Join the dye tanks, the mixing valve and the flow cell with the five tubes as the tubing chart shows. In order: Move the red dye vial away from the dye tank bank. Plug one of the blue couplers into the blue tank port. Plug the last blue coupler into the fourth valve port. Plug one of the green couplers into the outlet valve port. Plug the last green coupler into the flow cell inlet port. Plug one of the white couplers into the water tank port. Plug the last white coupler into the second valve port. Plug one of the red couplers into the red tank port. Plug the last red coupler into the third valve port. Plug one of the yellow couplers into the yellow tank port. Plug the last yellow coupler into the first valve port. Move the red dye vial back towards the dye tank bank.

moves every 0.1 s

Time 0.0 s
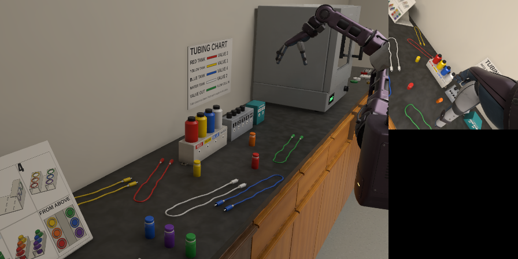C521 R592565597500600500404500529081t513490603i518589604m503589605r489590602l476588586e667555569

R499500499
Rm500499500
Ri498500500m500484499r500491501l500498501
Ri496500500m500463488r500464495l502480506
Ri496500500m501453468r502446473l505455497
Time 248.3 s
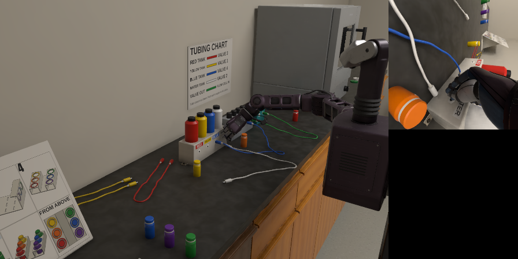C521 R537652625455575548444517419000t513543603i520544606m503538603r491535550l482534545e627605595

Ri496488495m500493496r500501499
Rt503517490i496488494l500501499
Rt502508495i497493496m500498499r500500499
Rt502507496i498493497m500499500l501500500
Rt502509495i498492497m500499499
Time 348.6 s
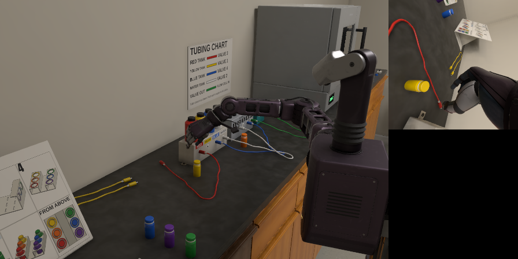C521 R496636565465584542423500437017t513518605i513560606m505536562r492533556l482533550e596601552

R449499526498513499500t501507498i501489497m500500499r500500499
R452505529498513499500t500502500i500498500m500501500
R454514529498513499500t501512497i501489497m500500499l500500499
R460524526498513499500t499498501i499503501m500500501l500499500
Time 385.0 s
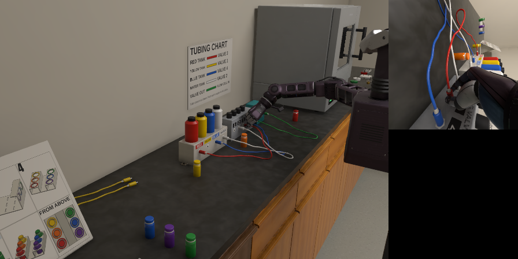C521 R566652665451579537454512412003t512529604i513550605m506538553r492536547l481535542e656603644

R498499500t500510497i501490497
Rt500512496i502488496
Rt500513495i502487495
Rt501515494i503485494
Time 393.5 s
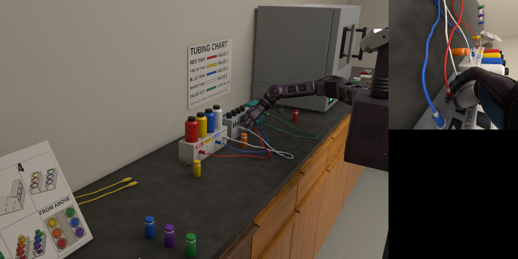C521 R565653665456579542444512418009t513529605i520550605m506549606r492534554l482533549e657601644

Rm499491495l501500498
Ri498491496m500490495r500500498l501501498
Ri498491497r500500498l500500498
Rr500500498l500500498
hold
R501499500r500500498l500500498
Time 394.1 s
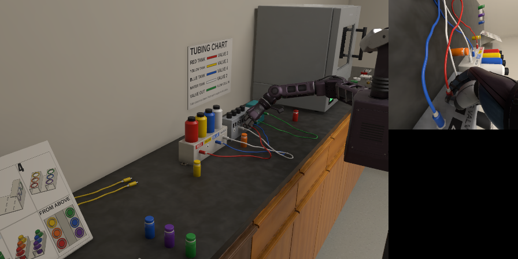C521 R565653665456579542444512418008t513529604i520550605m506549605r492533550l482533545e657601644

hold
R501499501
Rr499501499l500501499
hold
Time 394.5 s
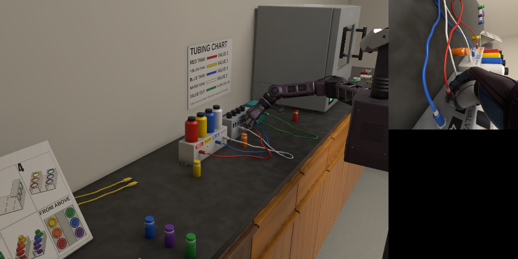C521 R565653665456579542444512418008t513529604i520550605m506549605r491534548l482534544e656601644

hold
R499500501t503526488i498487494m498485493r500501499l500501500
R498501502t504534481i497483492m497481490
R496502503i497482492r500501499l500501499
R495502504t504535480m496481489r500501499
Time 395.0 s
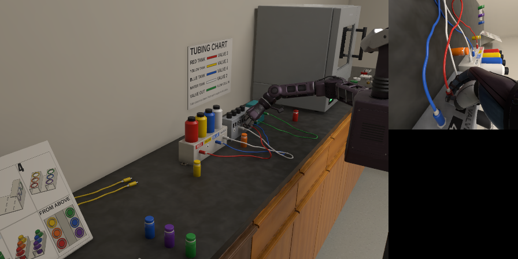C521 R565653665456579542444512418007t513530604i520549605m507549605r492535548l482535543e656601644

R493502505
R492502506t504533481i497482491
R492502507
R493503506
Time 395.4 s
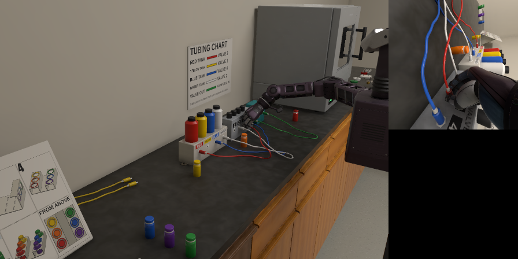C521 R564653666456579542444512418006t514530604i521549605m507549605r492536547l482535543e654602644

R493502505
R493503504
hold
R494504505
hold
R495503506
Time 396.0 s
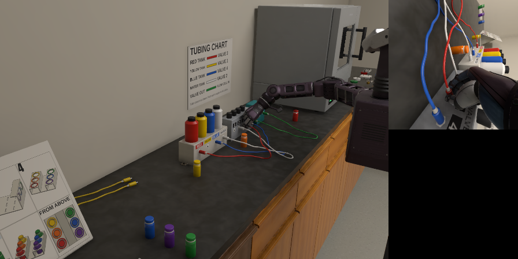C521 R564653666456579542444512418006t514530604i522549605m507549605r492536547l482535543e653602644

R494503505e495497500
R494503504e498496499
R497502502t504534480i495483492m497481490e502497500
R500501500
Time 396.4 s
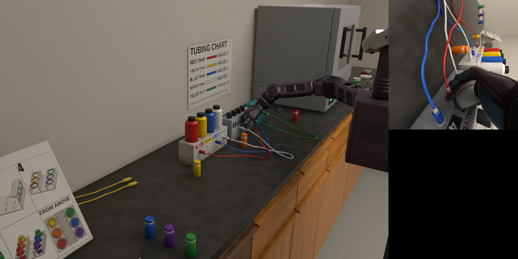C521 R564653666456579542444512418006t514531604i522549605m507549605r492536547l482535543e653601644

R501500498
R502499497
R503499497
hold
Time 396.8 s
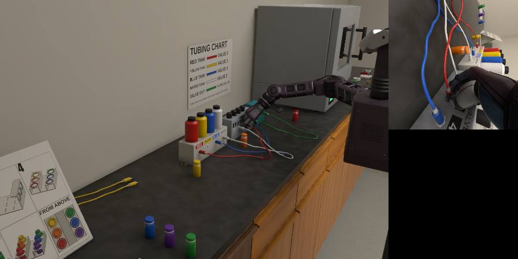C521 R564653666456579542444512418006t513531604i521549605m506549605r492536547l482535543e655600644

R503500497
hold
hold
hold
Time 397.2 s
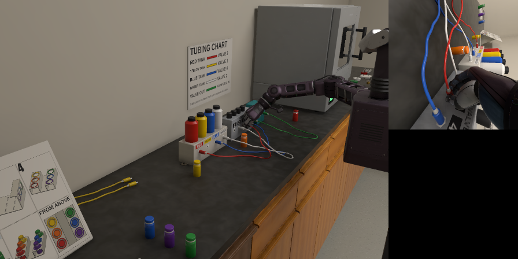C521 R564653666456579542444512418006t512531604i521549605m506549605r492536547l482535543e656600644

R502499498t504525488i497488495m498486493
Rt501508498i499496499m499496499
R501499498t500499500i500501500m501501500
Rt501497500i500503500m501503500
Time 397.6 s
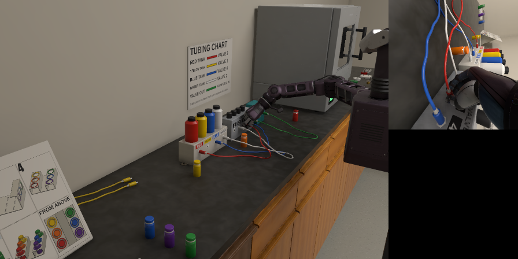C521 R565653666456579542444512418009t512529604i521550605m505551606r492536547l482535543e656600644

Rt501495499i500505499m501505499
R501498498t501488500i501512500m500511499r500498502l500499501
R503490496t500490500i499510500r500498505l500498504
R505482495i499506501m500505500r500499504l500499503
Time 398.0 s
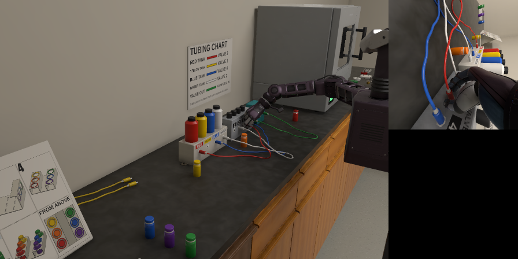C521 R565652665456579542444512418028t513520604i522560605m506560605r492534549l482534544e656600644

R507477494i498500500r500500503l501499505
R506479495i499499500r500500502
R504486496t500500501l501500503
Rr500500502
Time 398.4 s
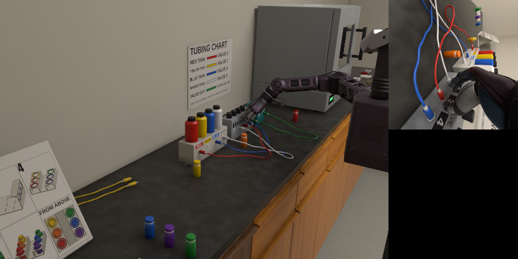C521 R567645664456579542444512418031t512517604i520561605m506561605r492534552l482533548e660596645

Rl500500501
Rr500500502
Rr500500502
R500499498i500501501m499499500
Rt500494501i499508502m499493497
Rt500483501i496518501m498482483
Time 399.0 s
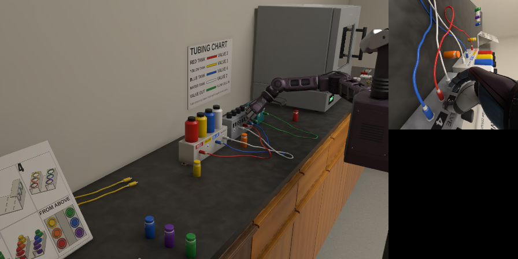C521 R567644664456579542444512418032t512517605i520563606m505559605r492534555l482533550e660596645

Rt500476499i494524498m500477467
Rt500478498i495520497m501484463
Ri496511497
Rm500498491
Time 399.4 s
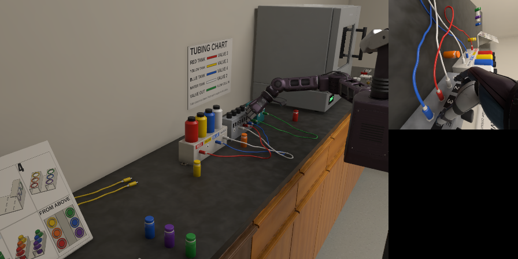C521 R567644664456579542444512418056t512493604i514587605m505537569r492534555l482533550e660596645

Rt501498499m500500497
Ri500501500m500500498
hold
R503498497500502500500t500515501i500484501e506503500
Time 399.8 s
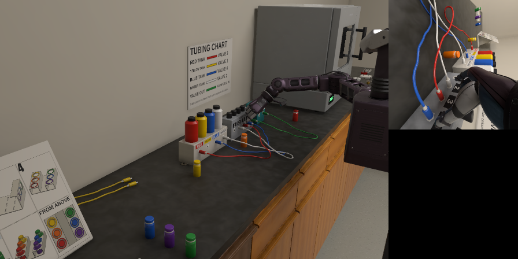C521 R567644664456579542444512418061t513490603i513589604m505536563r492534555l482533550e660596645

R509495493500507500500t500517502i500488502
R517491489500512500500t500516501i500487501
R524487486500516500500t500513500i500489500
R530489486500519500500t500511500i500489500
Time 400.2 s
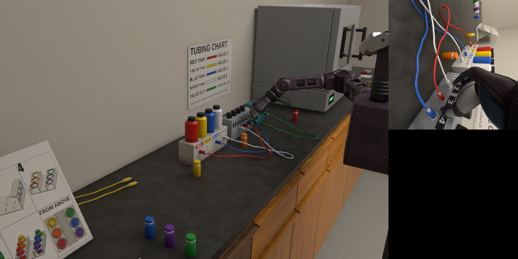C521 R573641661462579548433512427034t513508605i513573606m505536562r492534555l482533550e668594645

R533491488499520501500t500512500i500490500
R535493493499521502500t500506500i500492500
R535494497499521501500t500507499i500491499m500500499r500500499
R536496500499522501500t500501500i500496500m500501500r499500500
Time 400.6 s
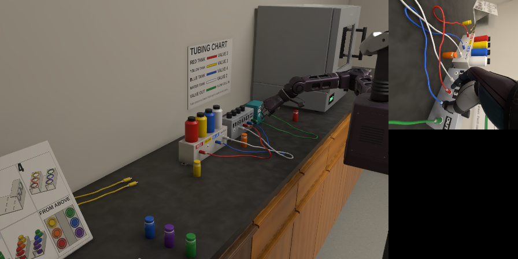C521 R585639658473579555417510445019t513518605i513562606m505536562r492534555l482533550e682592643

R536496500499521501500t501507498i501491498r500500499
R537496501499521501500t502520494i503479493m500500498r500500498l500500498
R537496501499521500500t500504499i500495499m500499500r501500500l500500501
R537497502500522500500t499495502i499507502m500500501r500500501l500500501
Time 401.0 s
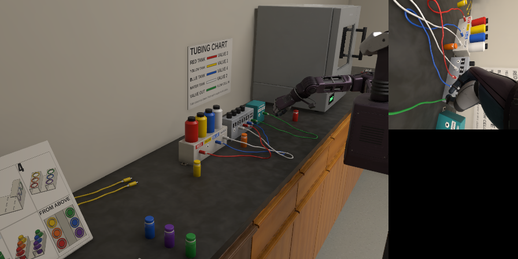C521 R602637659491579560404508474000t514532601i515545601m505537561r492534554l482533549e694596640

R537497501500521501500i498513504
R536497502500521501500
R535497501500520501500
R531497501500518500500t500499500
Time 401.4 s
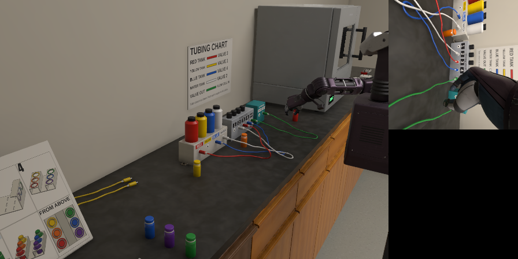C521 R617636660506579560400506502013t513521605i513557605m505537563r492534555l482533550e703600636

R524497501500514500500
R515498501500510500500
R507500500
R501500499
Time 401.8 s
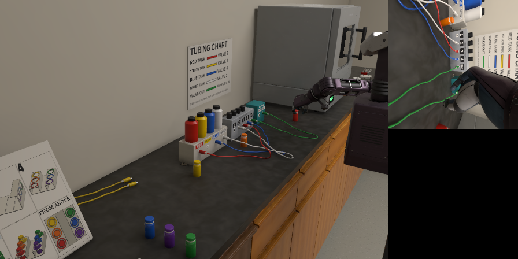C521 R625635660515580559402506517014t513521605i513557605m505537563r492534555l482533550e707602633

hold
hold
hold
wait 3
B500502501
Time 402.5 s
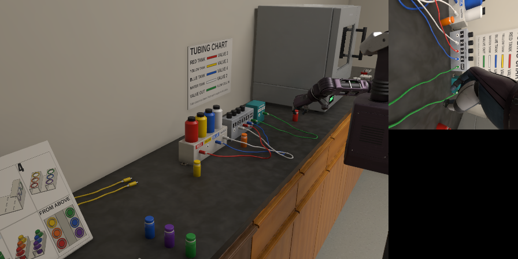C521 R625635660515580559402506517014t513521605i513557605m505537563r492534555l482533550e707602634

R499500500 B501509504
B503520509
B504531514
B505542518
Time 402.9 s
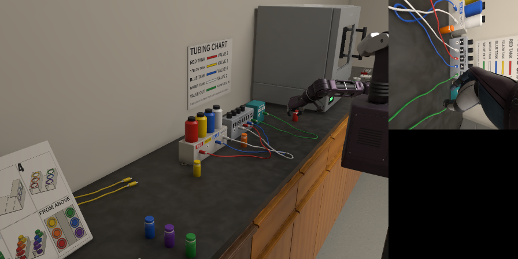C521 R617636655513580559401506514014t513521605i513557605m505537563r492534555l482533550e699602629

B506551522
R499499498 B507558525
B507562527
B507567529
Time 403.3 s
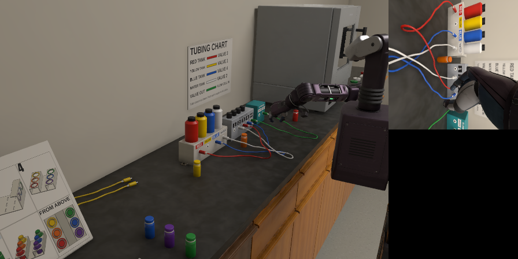C521 R588635630509580560400506506014t513521605i513557605m505537563r492534555l482533550e676602614

B507568530
B507569531
B507567530
B507561527
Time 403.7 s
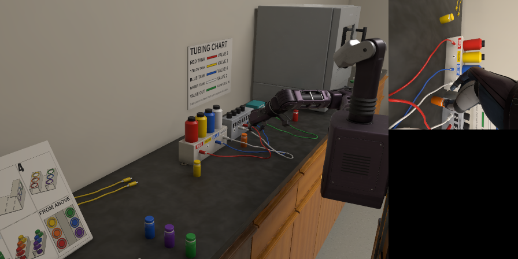C521 R561635601503579561400506497014t513521605i513557605m505537563r492534555l482533550e650602593

B506556524
B505547521
B505539517
B504528513
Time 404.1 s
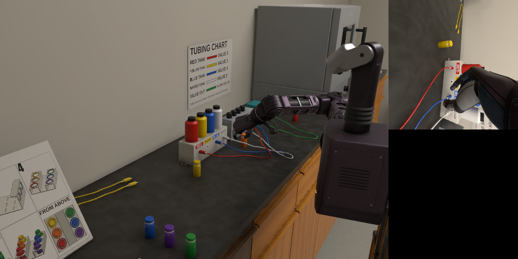C521 R544635581500579561401506492014t513521605i513557605m505537563r492534555l482533550e633602577

B502517508
B501508504
B503507503
B506515506
